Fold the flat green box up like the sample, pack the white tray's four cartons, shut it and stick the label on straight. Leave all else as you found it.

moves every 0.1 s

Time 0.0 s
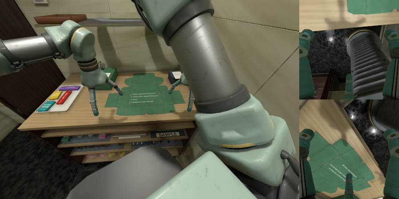C543 R547589347500600500413500451142t500418647i571541647m429541647e504490307 L449581334500600500587500549142t500582647i571459647m429459647e406524278 E471543

R500499499 L500499499
hold
hold
L500499498
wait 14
Rt500501500i499500500m501500500 L499499499500498500500t500499500i499500500m501500500
Rt500509500i492496500m508496500 L495502500499485500500t500491500i492505500m508505500
Rt500512500i490494500m510494500 L491505501498471501500t500488500i490506500m510506500
Rt500511500i491494500m509494500 L488507501498462501500t500489500i490506500m510506500
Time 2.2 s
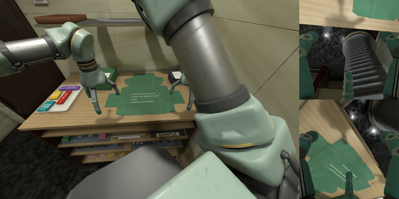C543 R547589347500600500413500451128t500428647i562536647m438536647e504490307 L447582335500600498573502568128t500572647i563464647m437464647e406525279 E471543

Rt500508499i491495499m509495499 L487508502498459501500t500492500i491505500m509505500
Rt500506500i491495500m509495500 L486508501497459500500t500494500i490506500m510506500
Rt500505500i491495500m509495500 L486508502497459500500t500495500i490506500m510506500
Rt500506500i490494500m510494500 L487507502497459500500t500495500i491505500m510505500
Rt500507500i490494500m510494500 L487507501497459499500t500493500i490506500m510506500
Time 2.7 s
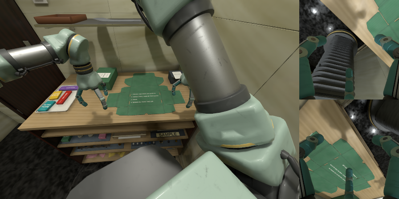C543 R547589347500600500413500451101t500438647i549529647m451529647e504490307 L440586336502600493515506599102t500563647i549472647m451472647e404529279 E471543

Rt500508500i490494500m510494500 L487507501498459499500t500492500i490506500m510506500
Rt500508500i490494499m510494499 L487508501498459499500t500492500i490506500m510506500
Rt500508500i490494495m510494495 L487508502498459498500t500492500i490506495m510506495
Rt500508500i490494491m510494491 L487508502498459498500t500492500i490506491m510506491e489521497
Rt500508500i489493487m511493487 L487508501499459498500t500491500i489506487m511506487e488521497
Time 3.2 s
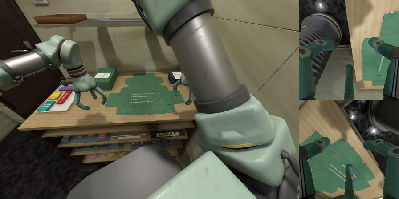C543 R547588347500600500413500451072t500448647i535520643m465520643e505490307 L435590337509599494456510589072t500552647i535480643m465480643e399536278 E471543

Rt500511496i496498494m504498494 L486508501499459497500t500490497i496502494m504502494
Rt500512492i496498494m504498494 L487507501499459497500t500488492i496502494m503502494
Rt500512489 L487507501499459497500t500488489m502501497
Rt500510491i499500500m501500500 L488507500500460497500t500489490i499500500m500500499
Rt500509497i493496496m507496496 L487508501501459497500t500491497i493504496m507504496
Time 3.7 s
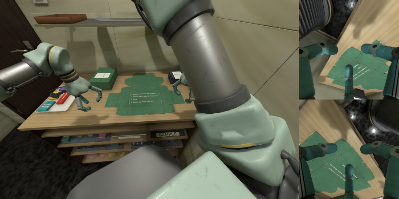C543 R547588347500600500413500451049t500467635i528517634m472516634e505490307 L428595339516599502408514537049t500533636i528484634m472484634e392545274 E471543

Rt500498502i499500499m501500499 L487508501501459497500t500502502i499500499m501500499
Rt500499500i500500499m500500499 L487508501501459497500t500501499m500500499
Rt500501497i499499499m501499499 L487507500501459497500t500498497i499501499m502501499
Rt500502497i502501501m498501501 L488508501502459497500t500498496i502499500m498499500
Rt500501498 L488508501502459498500
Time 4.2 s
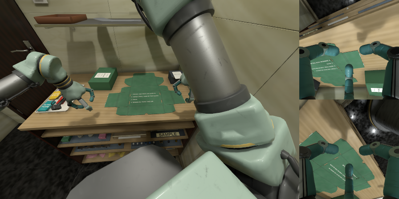C543 R547588347500600500413500451045t500469634i526515632m474515632e505490307 L422599340515598515406519472044t500531634i526485632m474485632e386553268 E471543

Rt500500498i502501501m498501501 L489507501502461498500t500501499i502499501m498499501
L493504500501474499500
Rt500500499 L497501499501488499500t500500499
hold
hold
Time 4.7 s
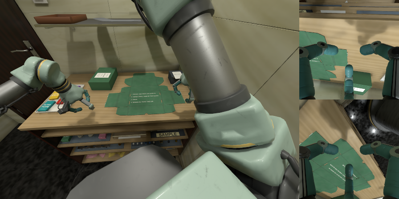C543 R547588347500600500413500451047t500469633i527516633m473516633e505490307 L419601341512597521419521446047t500531633i527484633m473484633e383557266 E471543

hold
hold
L501498499
R501498498 L501497498
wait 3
R500498499
R502498497
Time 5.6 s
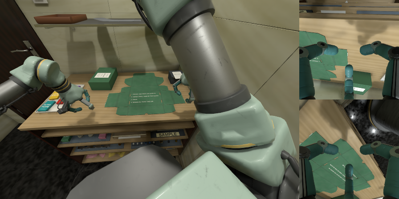C543 R547588347500600500413500451047t500469633i527516633m473516633e505490306 L419600340512597521419521446047t500531633i527484633m473484633e383557266 E471543

R505497494498502500500
R511496488495504500500e498506507
R516494482492507499500e496510510
R521492475489510499500e495513512
R523488469487513498500e496514513
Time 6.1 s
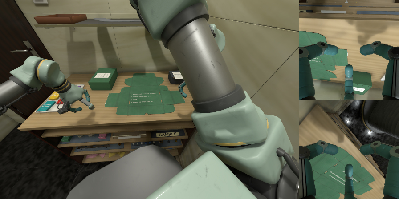C543 R554586339500599489408496461047t500469633i527516633m473516633e504492309 L419600340512597521419521446047t500531633i527484633m473484633e383557266 E471543

R524483463485516498500e496516515
R523478459484520498500e495517516 L501498499
R520474457484523497500e495520518
R515470457484527496500e494522518
R509466458484530495500e494523517
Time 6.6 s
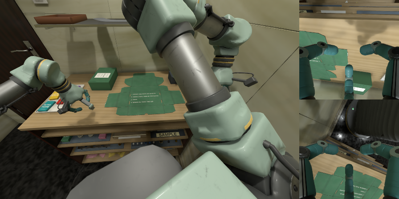C543 R563574319496594465400495498047t500469633i527516633m473516633e502500315 L419600340512597521419521446047t500531633i527484633m473484633e383557266 E471543

R502464461486532495500e495524517
R496464466488534494500e495524516
R491465472490535492500e494524515
R488469478493534491500e494524514
R485472485495533491500e495522512
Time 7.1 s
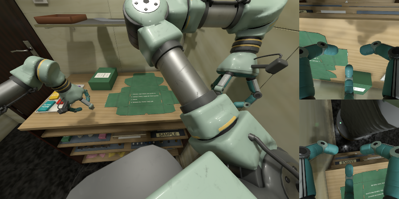C543 R560560306485589456412509546047t500469633i527516633m473516633e500510322 L419600340512597521419521446047t500531633i527484633m473484633e383557266 E471543

R485477490497531491500e495521511
R486481494499528490500e495520509
R488486497501524491500e495517507
R491489498501520492500e496514505
R494492499501515494500e497510504
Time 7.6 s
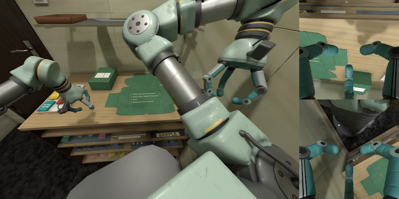C543 R553551303481591463444521580047t500469633i527516633m473516633e498518326 L420600340512597521419521446047t500531633i527484633m473484633e383557266 E471543

R496495499501510496500e497507502
R498497499501505498500
R500499499500502499500
hold
hold
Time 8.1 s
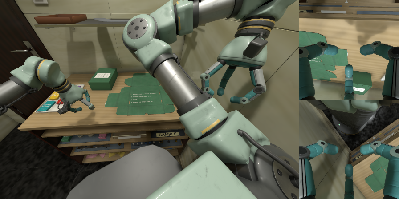C543 R552550304482592465451522584047t500469633i527516633m473516633e498520327 L420601340512597521419521446047t500531633i527484633m473484633e383557266 E471543

hold
R502498498
R503496496499501499500
R505493493499502498500
R508491491498503497500
R510489488497504496500
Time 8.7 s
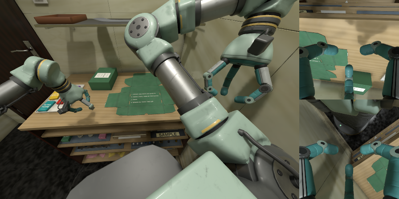C543 R554549302483592464453525585047t500469633i527516633m473516633e500519328 L419600340512597521419521446047t500531633i527484633m473484633e383557266 E471543

R512486485496505495500e510503508
R512484482495506494500e513504510
R512481479494507493500e515504511
R511478476493508492500e516503510
R510475473492510492500e518503511
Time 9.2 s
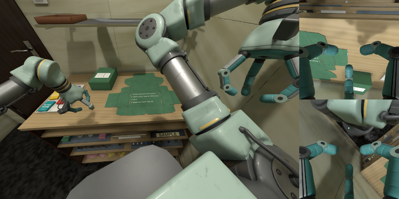C543 R559542295488590459463534587047t500469633i527516633m473516633e507520332 L419600340512597521419521446047t500531633i527484633m473484633e383557266 E471543

R508473470491511491500e521504512
R504470468490512491500e523505513
R499468467488514490500e524506513
R493466466487516491500e526507513
R487465467486517491500e529508513
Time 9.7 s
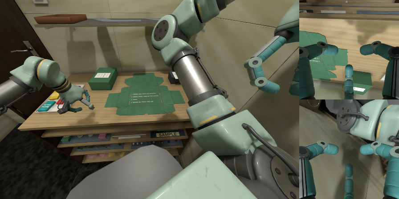C543 R560526279492583445491554584047t500469633i527516633m473516633e519520338 L419600341512597521419521446047t500531633i527484633m473484633e383557266 E471543

R479464468485519491500e531509513
R471463471484520491500e532510512
R463464476483522492500e534510511
R457466483484523493500e535511510
R452470489486524493500e536508508
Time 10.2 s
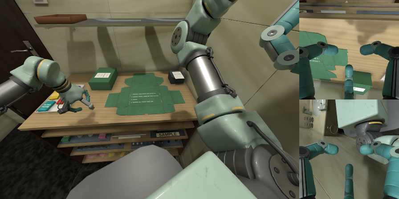C543 R545509266482570430525572565047t500469633i527516633m473516633e535523343 L419600341512597521419521446047t500531633i527484633m473484633e383557266 E471543

R450475495489523493500e536505505
R450481501492521493500e536501502
R454488504495519493500e534498499
R458494506498517492500e532493496
R465499507501515492500e530488493
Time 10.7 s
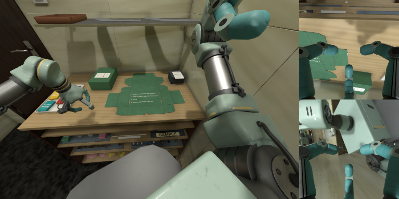C543 R524501267468564430551574544047t500469633i527516633m473516633e551521343 L419600341512597521419521446047t500531633i527484633m473484633e383557266 E471543

R470503508504513491500e528485491
R475505509505511491500e527483489
R479506510504510491500e526483488
R483506512503509491500e526484487
R486507515503509491500e526486487
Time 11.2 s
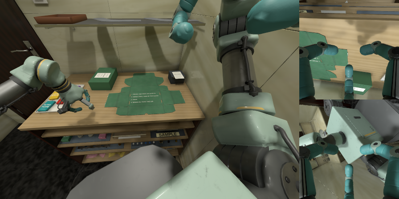C543 R511504272466573440569562537047t500469633i527516633m473516633e564513338 L419600341512597521419521446047t500531633i527484633m473484633e383557266 E471543

R489507518502510492500e526487486
R491506520501510493500e525489486
R494506521500510494500e525491486
R496507523500510495500e524493487
R499506524499510496500e524494487
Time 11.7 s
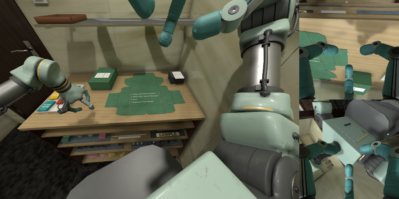C543 R506508282467578447581552526047t500469633i527516633m473516633e575508331 L419600341512597521419521446047t500531633i527484633m473484633e383557266 E471543

R502506524499509497500e523496487
R503500498500500500500 B500500500
hold
R501500500 L502498499
hold
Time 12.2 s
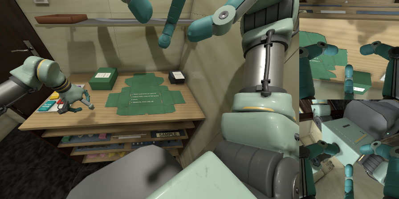C543 R506509284467578447583551524047t500469633i527516633m473516633e577508331 L420600340512597521419521446047t500531633i527484633m473484633e384557266 E471543

hold
B501501500
B506509500
B515521500
B524534500
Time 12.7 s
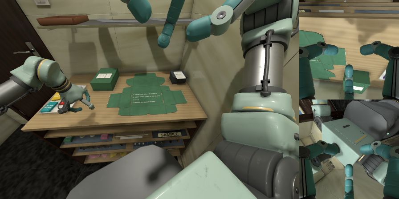C543 R505509284466578447582552523047t500469633i527516633m473516633e575508331 L418599341511597521418520446047t500531633i527484633m473484633e382557266 E471543

B531542501
B533545501
B531543501
B526536500
B518525500
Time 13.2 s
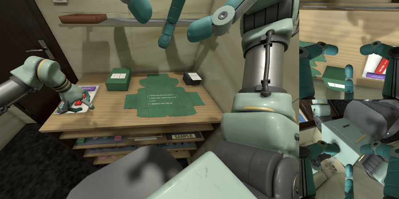C543 R506509284467578447583551523047t500469633i527516633m473516633e580508330 L421601340512597521419522446047t500531633i527484633m473484633e387557265 E471543

B508511500
hold
hold
hold
hold
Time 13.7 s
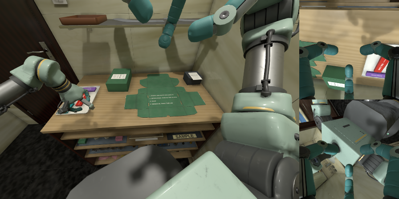C543 R506509284466578447582552524047t500469633i527516633m473516633e575508331 L419600341511597521418521446047t500531633i527484633m473484633e382557266 E471543

hold
hold
hold
hold
hold
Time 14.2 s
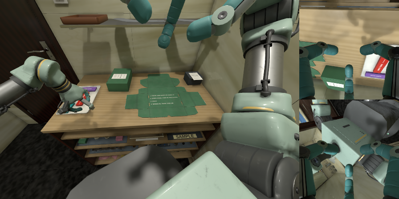C543 R506509284467578447583551523047t500469633i527516633m473516633e576508331 L420600341511597521419521446047t500531633i527484633m473484633e383557266 E471543

hold
hold
R497508508501507498500
R495517518502515496500
R493527528503524494500
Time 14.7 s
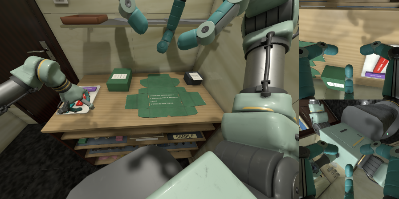C543 R505513289463580452587548514047t500469633i527516633m473516633e578509331 L420600341512597521419521446047t500531633i527484633m473484633e383557266 E471543

R492533534504528493500
R491538539503533491500
R489540543503535490500
R488542545502537489500
R487542545501537489500e503506502
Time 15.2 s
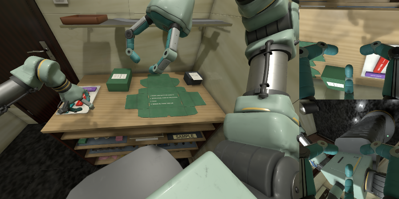C543 R499532310457588478588534466047t500469633i527516633m473516633e584514331 L420600341511597521419521446047t500531633i527484633m473484633e383557266 E471543

R487542545500537489500
R488542545499536490500
R488542545497536490500
R487543545496537491500
R487542546495537491500
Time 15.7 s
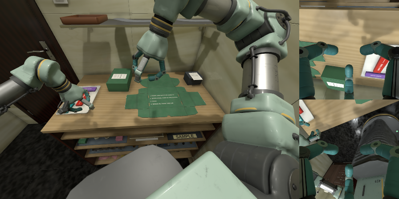C543 R494551330464593496561520424047t500469633i527516633m473516633e582518334 L420600341511597521419521446047t500531633i527484633m473484633e383557266 E471543

R487543546494537491500
R487542546493537492500
R487543546493537493500
R487542546492537494500
R487542547492537495500e472517514
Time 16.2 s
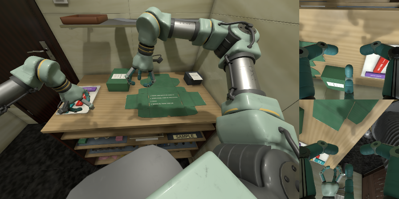C543 R489572353477597502508504400047t500469633i527516633m473516633e571524341 L420600340511597521419521446047t500531633i527484633m473484633e383557266 E471543

R487542547491537497500e472520514
R488543547491536498500e472523513
R489542545490536499500
R489540544491535500500
R490536540492532501500
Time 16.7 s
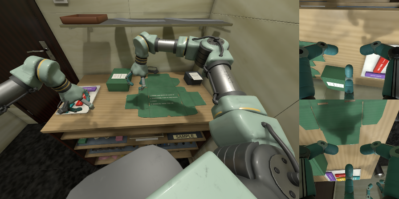C543 R482594377480598497446487417047t500469633i527516633m473516633e559535347 L420600340511597521419521446047t500531633i527484633m473484633e383557266 E471543

R491532536493528502500
R492527530494524502500
R494522524495520501500
R496513514498512501500
hold
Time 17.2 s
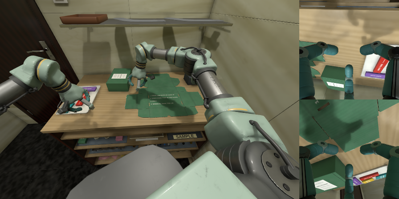C543 R479606390477597496423479440047t500469633i527516633m473516633e549544349 L420600340512597521419521446047t500531633i527484633m473484633e383557265 E471543

R500499500
R501498498500500500500
hold
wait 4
R500498498
hold
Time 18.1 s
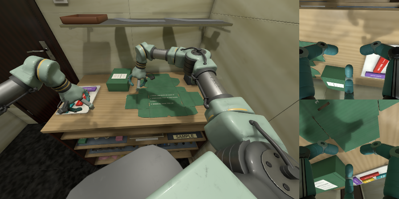C543 R479606390477597496423479440047t500469633i527516633m473516633e549545349 L420600340512597521419521446047t500531633i527484633m473484633e383557266 E471543

hold
B501500497
B504500487
B509499473
B514498459
B518498447
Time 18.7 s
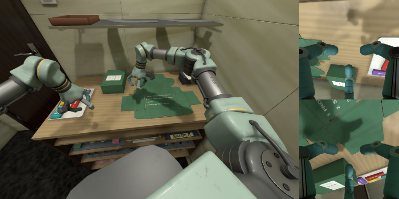C543 R479605390477597496423480440047t500469633i527516633m473516633e549545350 L420600341512597521419521446047t500531633i527484633m473484633e383557267 E471543

B521498438
B523497431
B524496427
B525496426
R501498499 B524497429
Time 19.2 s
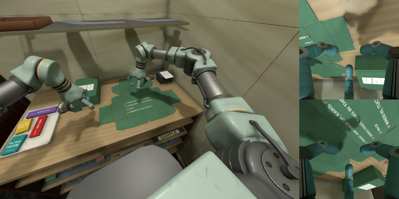C543 R479606390477597496423479440047t500469633i527516633m473516633e550545349 L420600340512597521419521446047t500531633i527484633m473484633e383557266 E471543

B522497434
B519497441
B516498451
B512499464
B508500478
